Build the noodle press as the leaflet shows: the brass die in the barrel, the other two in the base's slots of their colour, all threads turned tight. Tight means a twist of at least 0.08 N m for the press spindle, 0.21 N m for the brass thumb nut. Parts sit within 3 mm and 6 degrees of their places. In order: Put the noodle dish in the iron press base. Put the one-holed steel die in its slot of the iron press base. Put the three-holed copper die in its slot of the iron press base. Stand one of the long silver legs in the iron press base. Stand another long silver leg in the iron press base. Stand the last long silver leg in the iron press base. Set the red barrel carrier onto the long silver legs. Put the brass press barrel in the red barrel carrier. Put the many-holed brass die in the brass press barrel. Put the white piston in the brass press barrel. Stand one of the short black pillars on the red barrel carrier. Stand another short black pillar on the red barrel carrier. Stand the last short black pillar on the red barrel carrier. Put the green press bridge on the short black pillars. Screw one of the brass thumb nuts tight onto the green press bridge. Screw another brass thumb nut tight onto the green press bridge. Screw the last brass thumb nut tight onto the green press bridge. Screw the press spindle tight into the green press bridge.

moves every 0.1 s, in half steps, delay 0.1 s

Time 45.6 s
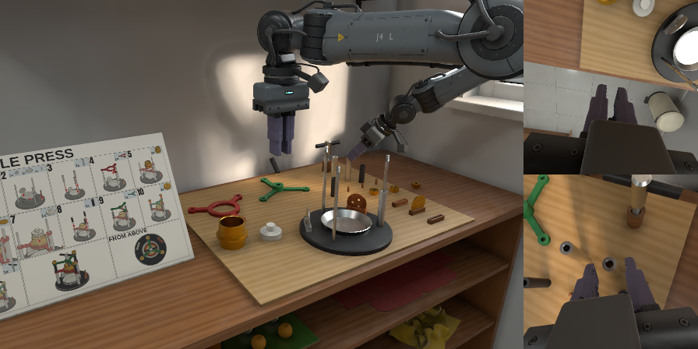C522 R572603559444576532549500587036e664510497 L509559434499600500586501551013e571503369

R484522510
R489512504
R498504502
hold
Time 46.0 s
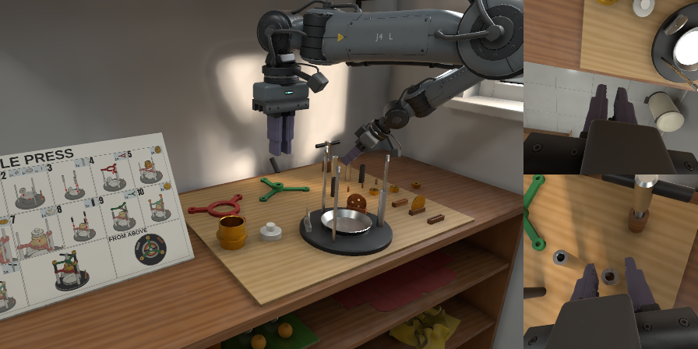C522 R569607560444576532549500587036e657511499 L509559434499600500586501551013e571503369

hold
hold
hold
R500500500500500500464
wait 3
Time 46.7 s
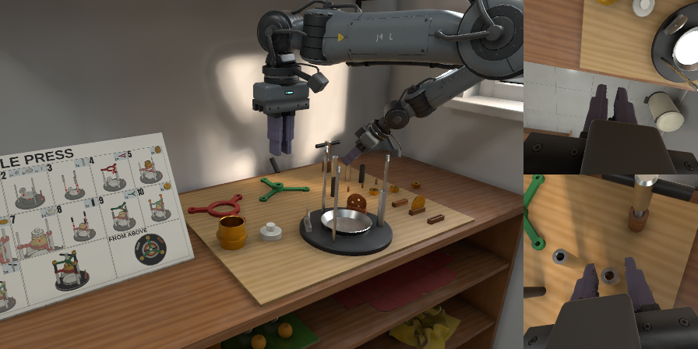C522 R569607560444576532549500587034e657511499 L509559434500600500586501551013e572503369

hold
hold
R500488500
R500464500
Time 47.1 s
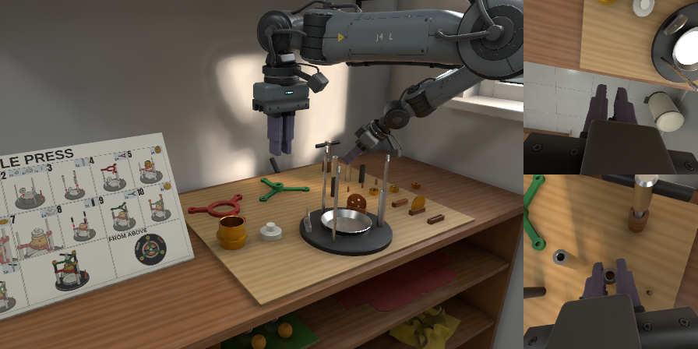C522 R569606560444576532549500587016e657511499 L509559434500600500586501551013e572503369

R499440496500496498500
R496424487498490498500
R485418465498486498500
R471420437498482498500e539492498
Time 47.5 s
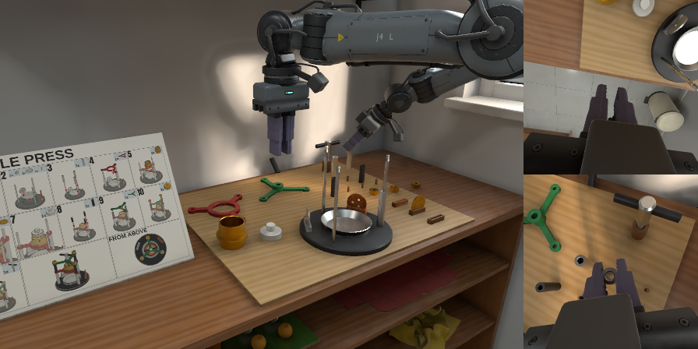C522 R568592558444577529545499590016e665510498 L509559434500600500586500551013e572503369

R461426415498480500500
R459430411500480500500
R458434406500480500500
R458434406498480500500
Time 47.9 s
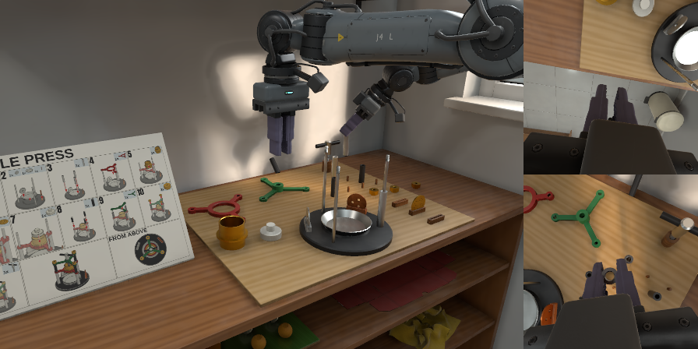C522 R560576540441578520531499595016e672509497 L509559434500600500586501551013e572503369

R458434406498478500500
R458434406500478502500
R456436404500480502500
R457440402500480502500
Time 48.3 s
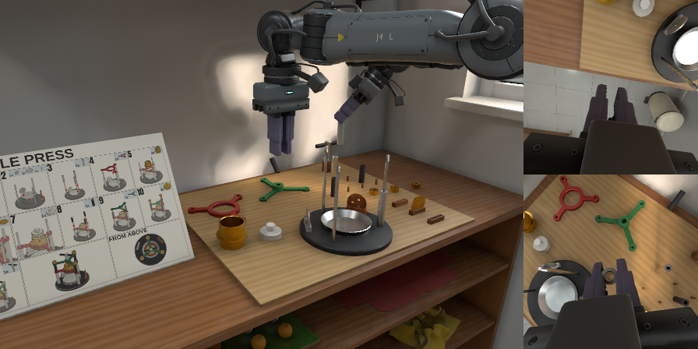C522 R551561519438578510515500599016e672510494 L509559434500600500586501551013e572503369

R456448404500480502500
R456458404500482502500
R464478419500486502500
R478506448500490502500
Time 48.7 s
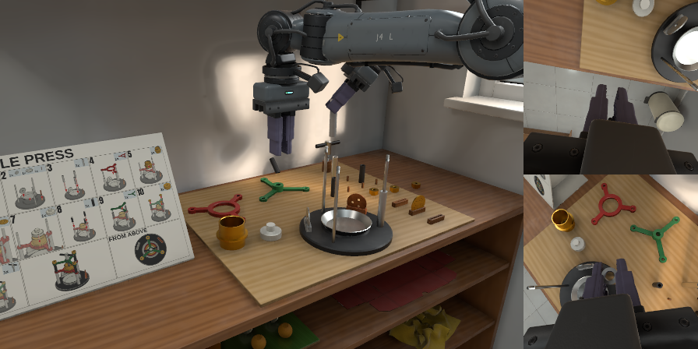C522 R542551498436577501502500600016e665512490 L509559434500600500586501551013e571503369

R490516476
R497510491
hold
hold
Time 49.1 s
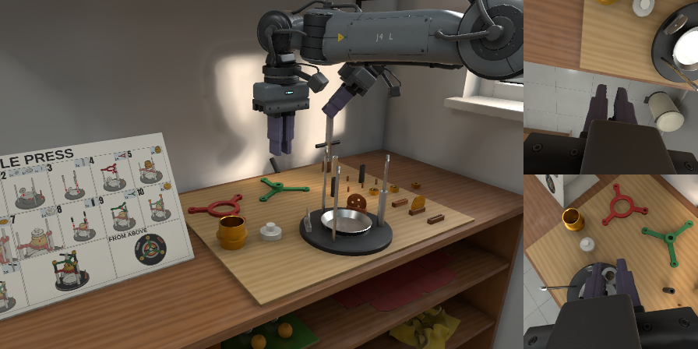C522 R540553492436577499499500600016e663513489 L509559434500600500586501551013e571503369

hold
R498510500499500506500
R496522499498500510500
R500526500501500508500
R500528502
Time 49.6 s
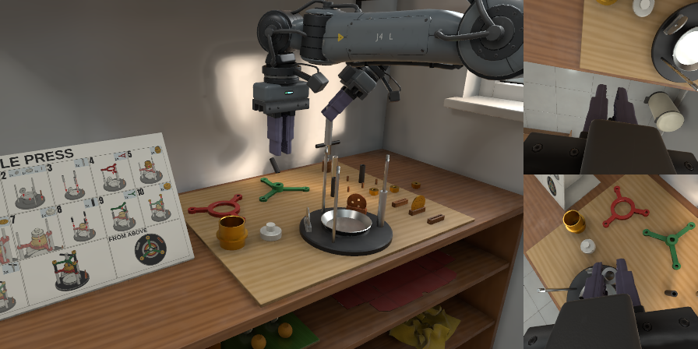C522 R539555492433574499499500600016e665513489 L509559434500600500586501551013e572503369

R500544502
R500564500
R502586500
R502602500
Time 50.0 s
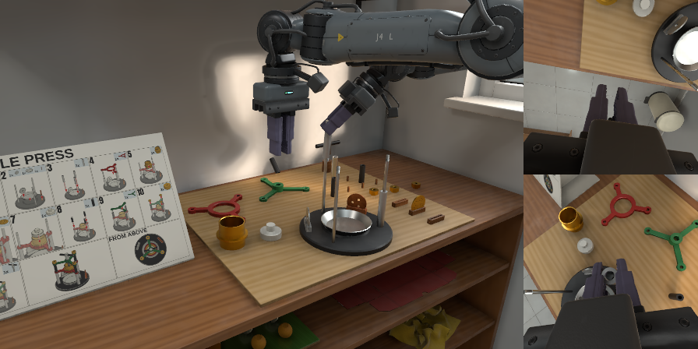C522 R539565492431573499498500600016e666513488 L509559434500600500586501551013e571503369

R506610501
R506606501
R506600501
R506588501
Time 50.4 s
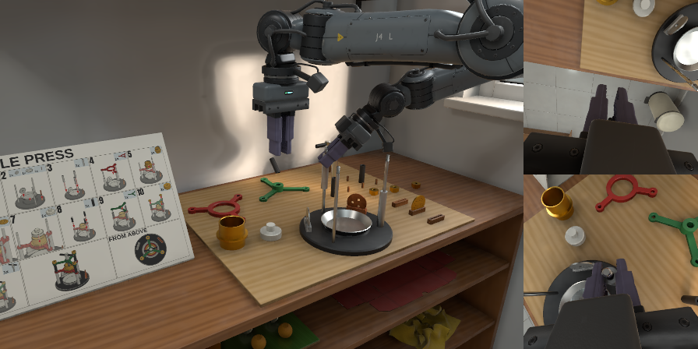C522 R539588492431573499499500600016e660514486 L509559434499600500586501551013e571503369

R508568501
R508546501
R508524501
hold
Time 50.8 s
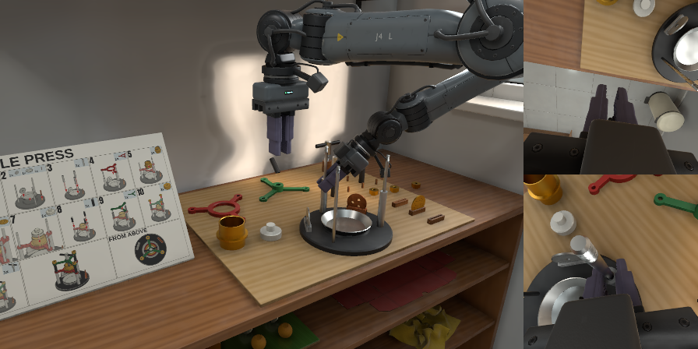C522 R539603492431573499499500600016e653515484 L509559434499600500586501551013e571503369

hold
R506506501500500498520
hold
hold
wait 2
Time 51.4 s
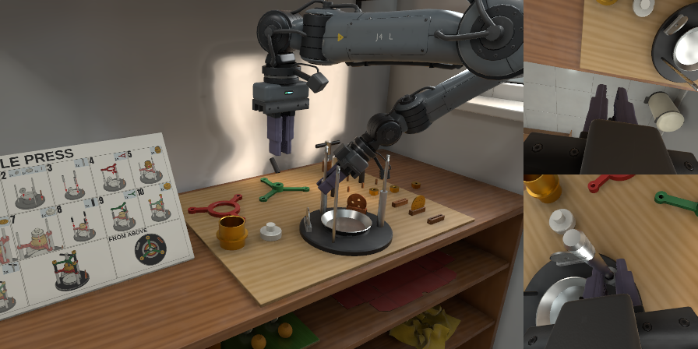C522 R539603493431573499498500600018e653515484 L509559434500600500586501551013e572503369

hold
R500496498
R516480499
R536462502498502500500
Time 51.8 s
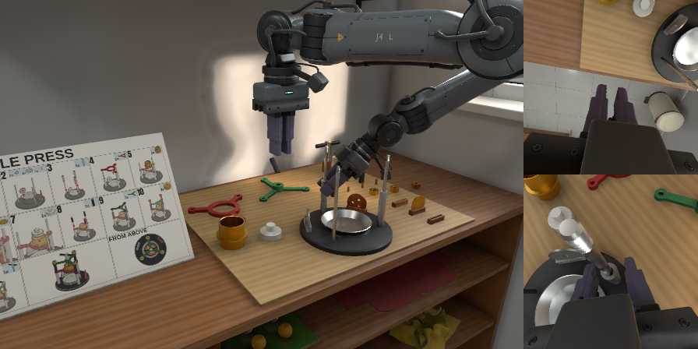C522 R540603492432573499498500600036e653515484 L509559434500600500586501551013e572503369

R555448509498508498500
R564442516499514496500e585486501
R575442538499522496500e588478506
R579446567499528496500
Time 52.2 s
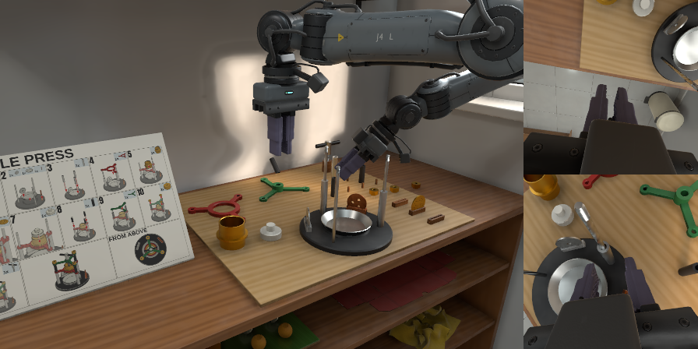C522 R552591495434575504506501600036e668513484 L509559434500600500586500551013e572503369

R564470597499530496500
R538498619501530496500
R520514629500530498500
R518518628500528498500
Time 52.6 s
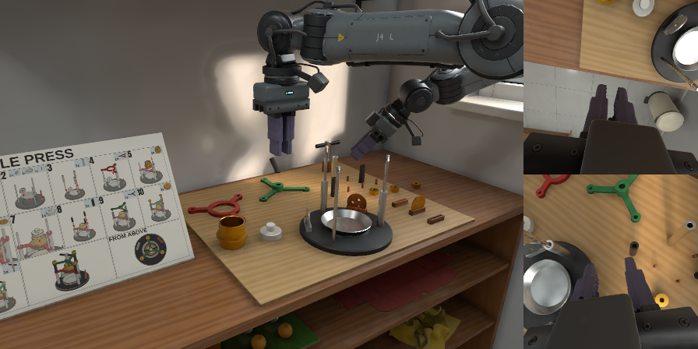C522 R564587518438577518529501596036e679509487 L509559434500600500586501551013e572503369

R517520624502526500500
R513520613502526500500
R501524581500518500500
R490524549500508500500
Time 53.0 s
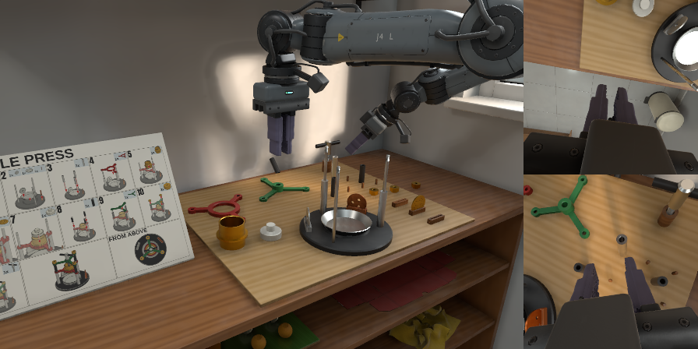C522 R567591543443577530547500588036e673510492 L509559434500600500586501551013e572503369

R491516521
hold
hold
hold
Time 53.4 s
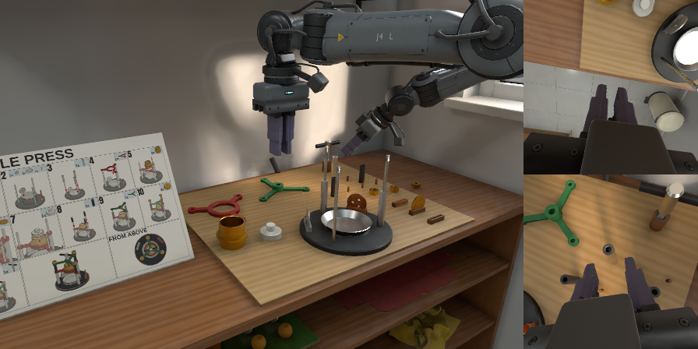C522 R566594548444577531548500588036e668510495 L509559434500600500586501551013e572503369

hold
R500500500500502500500
R493508503
R480522509
R474530512502500500500
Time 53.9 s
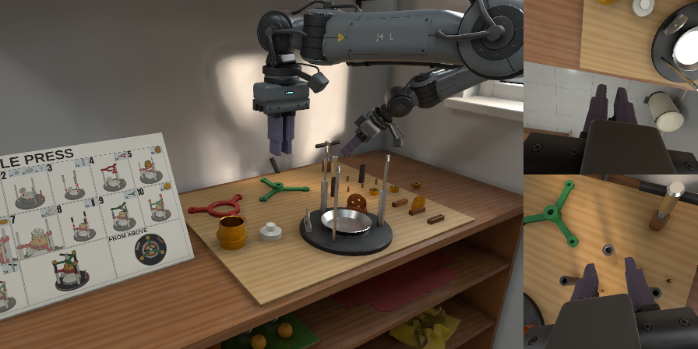C522 R565595548444577531549500587036e667511494 L509559434500600500586501551013e572503369

R474530512
R480530511
R480526513
R482524511
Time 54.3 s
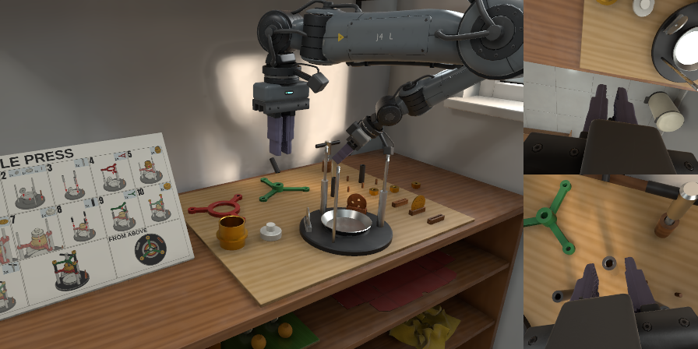C522 R559602551444576532549500587036e658511496 L509559434499600500586501551013e571503369

R482524509
R487518506
R493508503
hold
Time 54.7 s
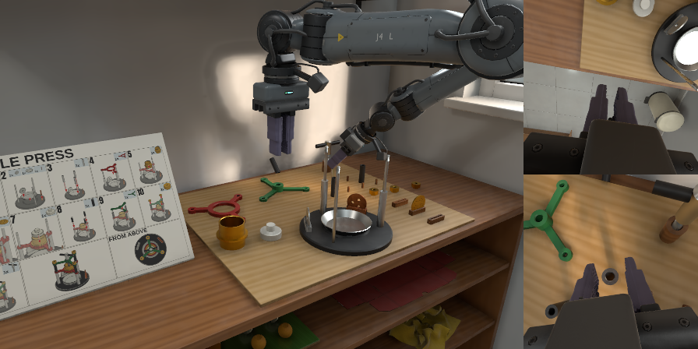C522 R556606553444576532549500587036e650511498 L509559434499600500586501551013e572503369

hold
hold
R500500500500500500464
hold
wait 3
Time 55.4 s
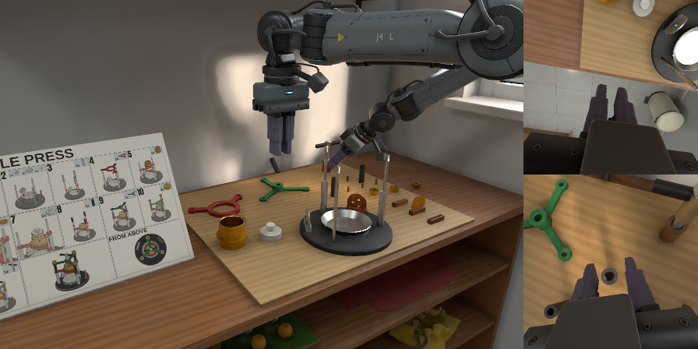C522 R556607553444576532549500587036e650511498 L509559434500600500586501551013e572503369

hold
hold
hold
R502486500
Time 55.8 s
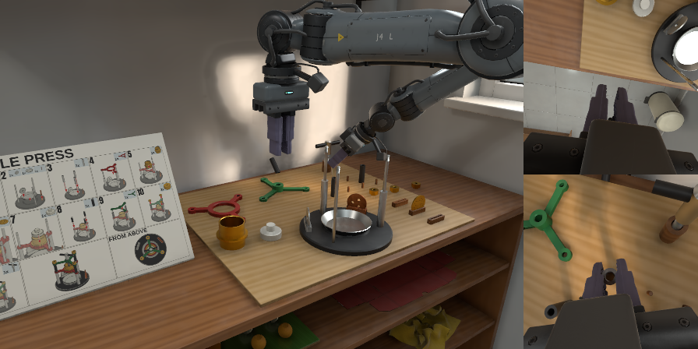C522 R556607553444576532549500587016e650511498 L509559434500600500586501551013e572503369

R502462500
R499436492
R496416477
R490414448e553500482
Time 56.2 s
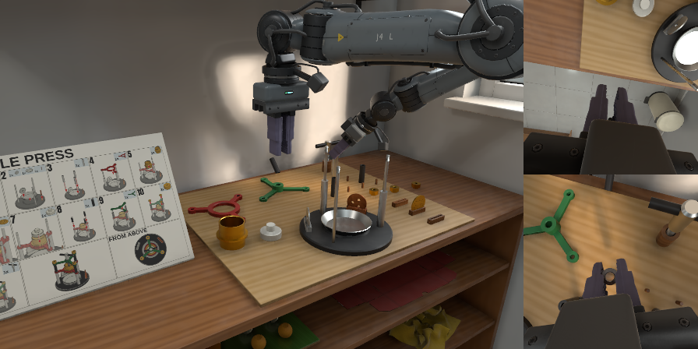C522 R556594550444577532549500587016e659511496 L509559434500600500586500551013e572503369

R485426415
R481438392
R480442383
R480444383
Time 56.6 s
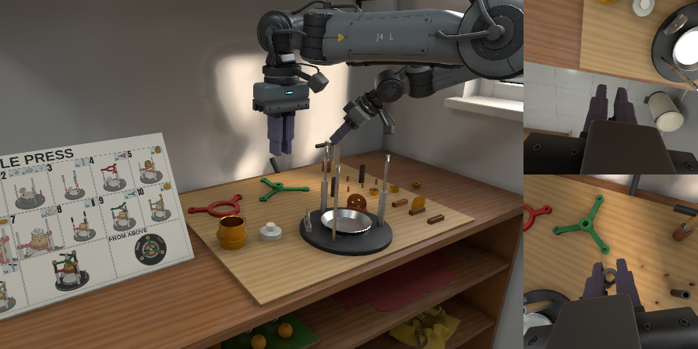C522 R553580532444576532549500587016e666512490 L509559434500600500586501551013e572503369

R480444383
R480444385
R480444385e491506480
R480444385
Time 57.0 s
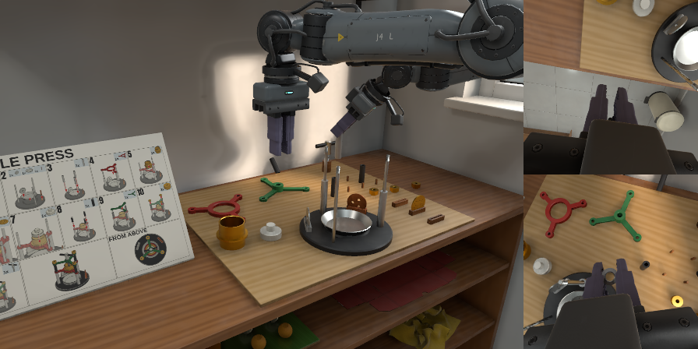C522 R549568506444576532549500587016e669513481 L509559434500600500586501551013e572503369

R480444385500500500500
R480450383
R480456381
R480462383
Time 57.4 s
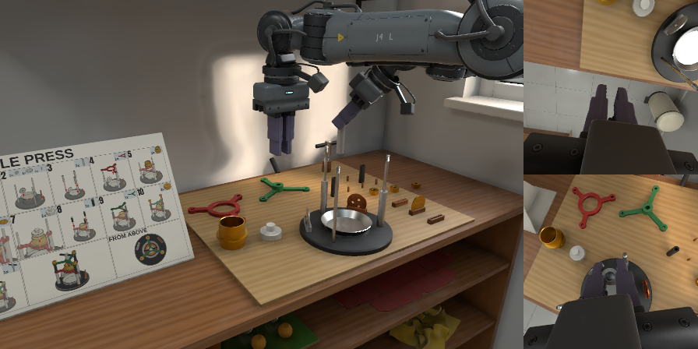C522 R545556480443576531548500587016e661515477 L509559434500600500586501551013e571503369

R480470385e438502417
R483486404e462496409
R490508438e483496439
R497516469
